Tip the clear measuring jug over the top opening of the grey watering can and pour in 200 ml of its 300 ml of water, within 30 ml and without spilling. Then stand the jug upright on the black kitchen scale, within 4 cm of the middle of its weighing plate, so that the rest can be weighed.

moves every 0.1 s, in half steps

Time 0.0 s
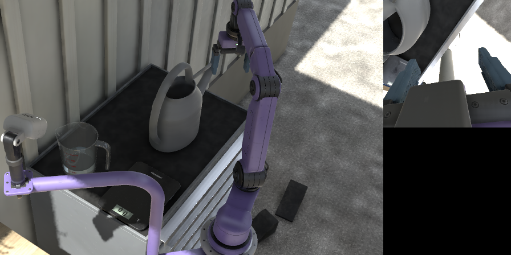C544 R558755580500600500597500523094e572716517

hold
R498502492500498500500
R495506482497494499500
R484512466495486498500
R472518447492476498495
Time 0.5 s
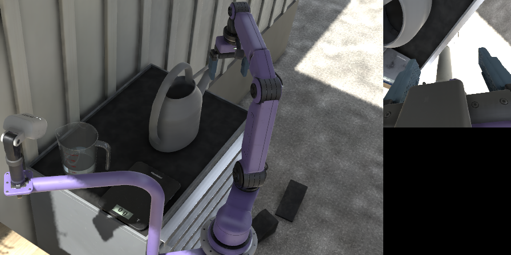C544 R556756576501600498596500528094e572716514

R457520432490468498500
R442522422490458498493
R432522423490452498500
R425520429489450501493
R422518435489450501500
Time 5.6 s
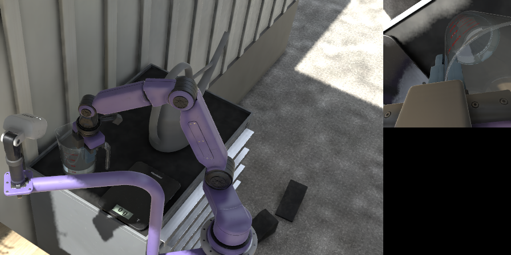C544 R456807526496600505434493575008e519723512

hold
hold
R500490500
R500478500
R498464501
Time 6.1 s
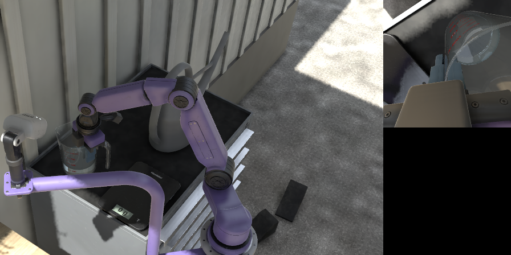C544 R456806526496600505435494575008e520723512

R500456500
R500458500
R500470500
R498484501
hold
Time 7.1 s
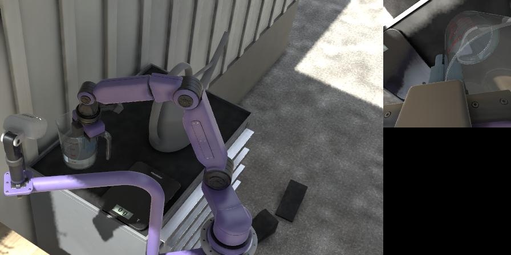C544 R456796526497600505436494577008e523722512

R511480521498524496500
R514480526499532494500e501506515
R519482531498538492500
R521482534496544493500
R518480533494546494500
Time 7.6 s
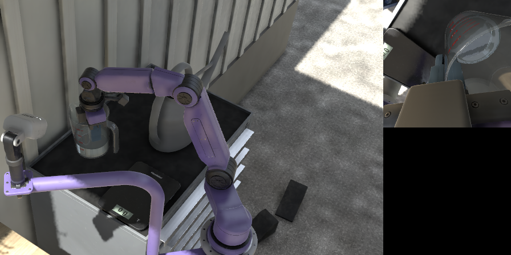C544 R461790534505600501465501594008e523723516

R517480532494546494500
R515482533496546493500
R513484532494546494500
R512484530494546497500
R512484530494548497500
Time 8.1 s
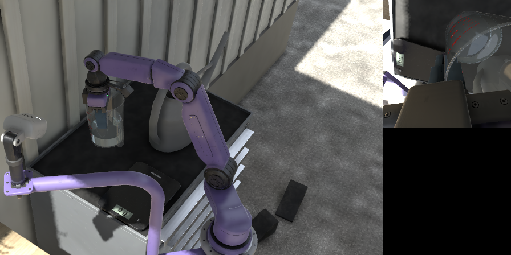C544 R465786543509599490510509599008e522724521

R510484531494548497500
R507484530494546497500
R505484531495546498500
R504482532495546498500
R504482532493546499500
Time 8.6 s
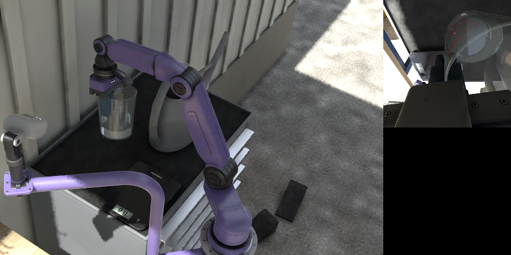C544 R467782552504598480553515583008e522725527

R504484532493546499500
R505484534493548499500
R503482535492548502500
R501480536493546504500
R502480538492546502500
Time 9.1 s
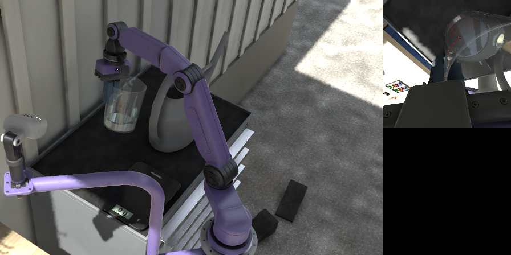C544 R468778561491596472584522550008e524726532

R505480538492546502500
R505482538494544506500
R504480541492546506500
R508478544492546506500
R510478544493546508500
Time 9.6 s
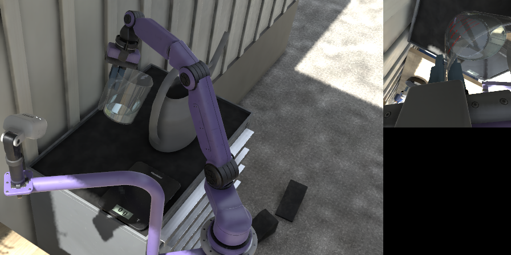C544 R469772572473592472595530506008e528727537

R511478546494546510500
R514476547494544510500
R516476546494544510500
R518476547495544512500
R524474549496544514500
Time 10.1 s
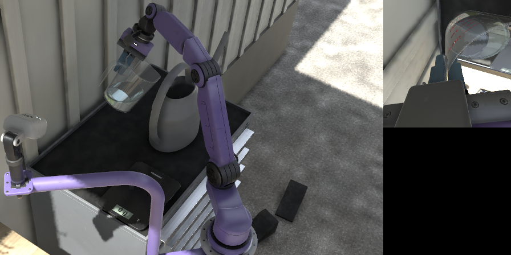C544 R473767585453587484585539464008e536725538

R527474551498544513500
R531474549498544513500
R535472549499544514500
R540474549501542515500
R541474546503540514500
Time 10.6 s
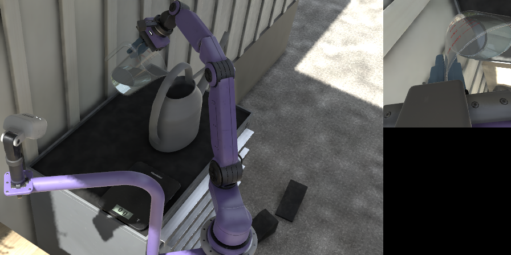C544 R482760599439579507556549433008e545721534

R541476539502536512500
R539480534501532511500
R533486528502526508500e525494487
R527490520503520505500
R520494512500512504500
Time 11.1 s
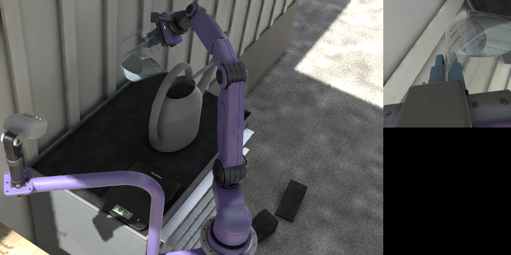C544 R492755608437573527530555422008e551719530

R513498507499508503500
hold
R502498499501500502500
hold
hold
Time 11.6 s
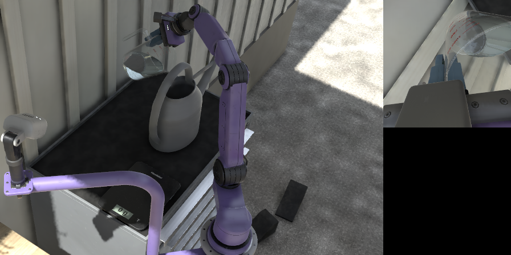C544 R494755609437572530527556422008e552719529

R499496498498500501500
hold
R500498500
hold
hold
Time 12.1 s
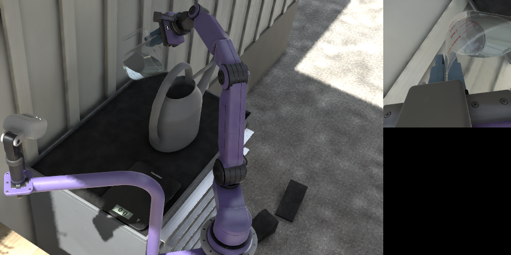C544 R493755609437572529527556421008e552719529

hold
hold
hold
hold
hold
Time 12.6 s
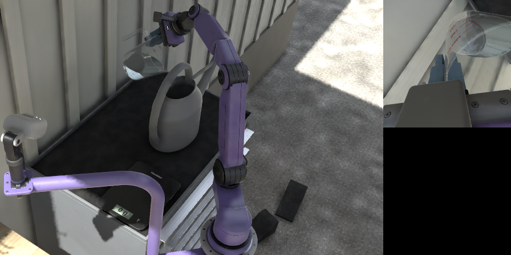C544 R493755609437572529527556421008e552719529

R502496499500500504500
R504494498502500508500
R507490496504500512500
R511488494508500514500
R513486495509502516500
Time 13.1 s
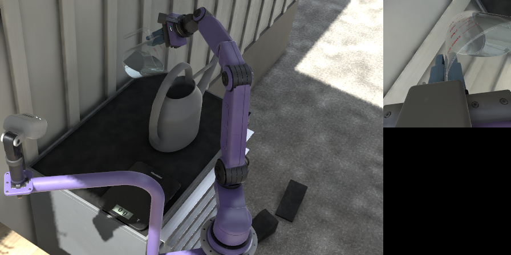C544 R495754609431565532522561424008e555718526

R513482495508502519500
R514478492509500520500
R514478492510500519500
R512478493510500519500
R511482494507500517500
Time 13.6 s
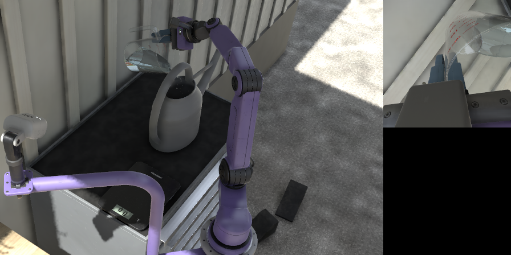C544 R498749607421548538509571430008e561716520

R509486495504498512500
R505492497502498508500
R503494496503500505500
R503494496503500505500
R504494498501500506500
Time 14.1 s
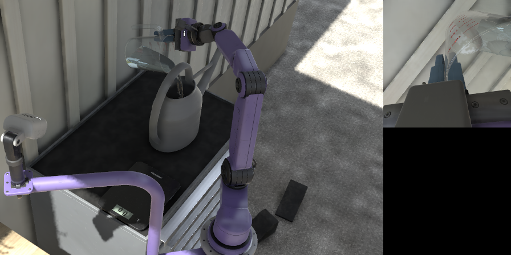C544 R500747606418542539505574433008e563716519

hold
R502496499502500504500
R504496498503500505500
R504496498
R502496499500500504500
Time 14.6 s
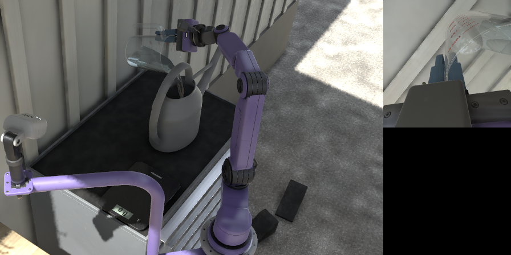C544 R500746606417538540502575434008e563716518

R502494499
R504494498502500504500
R504496498502500504500
R504498498500500504500
R504496498501500506500
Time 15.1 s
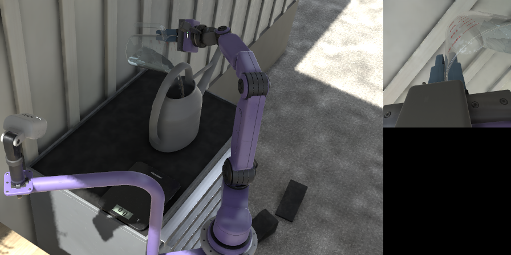C544 R501745605415535540500576435008e564716517

R504496498
R504496498502500504500
R504496498502500504500
R502496499502500504500
R501496497502500504500
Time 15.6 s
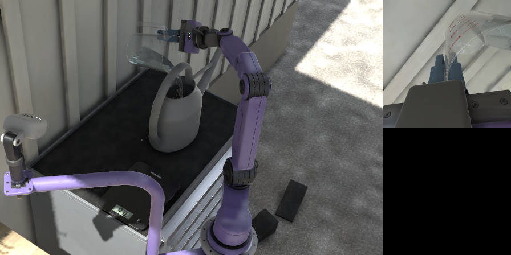C544 R502744605414531541498577436008e565716517

R501496497502500504500
R502496499
R502498499499500503500
hold
R500498500
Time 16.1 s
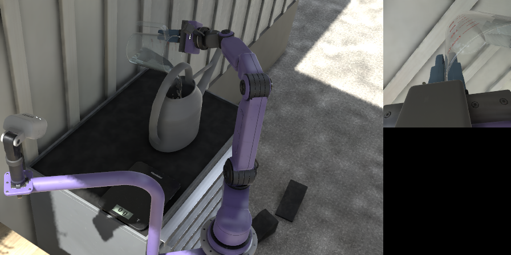C544 R502744605414530541496577437008e565716516

hold
hold
hold
hold
hold
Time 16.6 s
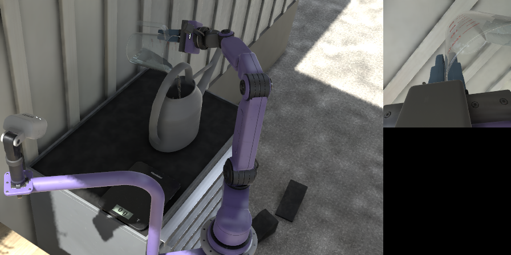C544 R502744605414530541496577437008e565716516

hold
hold
hold
R500500500
R496502502498500496500
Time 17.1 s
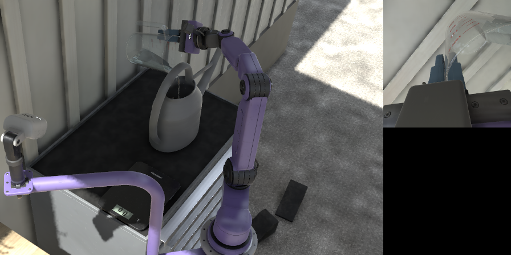C544 R502744605414530541496577437008e565716516

R493506504496500493500
R489510506493500488500
R486516508491500482500
R482520509489500479500
R482524509487500475500
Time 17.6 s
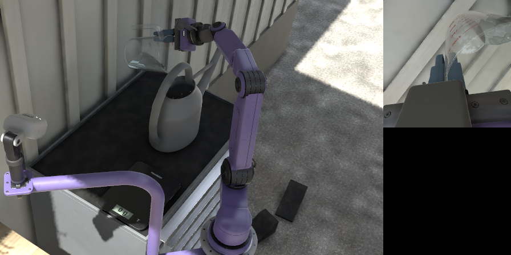C544 R499748607419545538508572431008e562716520

R484524509486500478500
R486524508487500480500
R488518507491500482500
R489510506492500486500
R495504503
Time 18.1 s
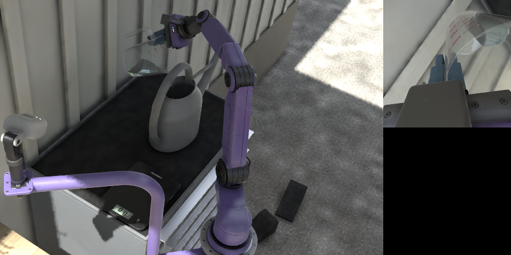C544 R495753609430563533520562424008e555718526

hold
R500500500500500500500
hold
hold
hold
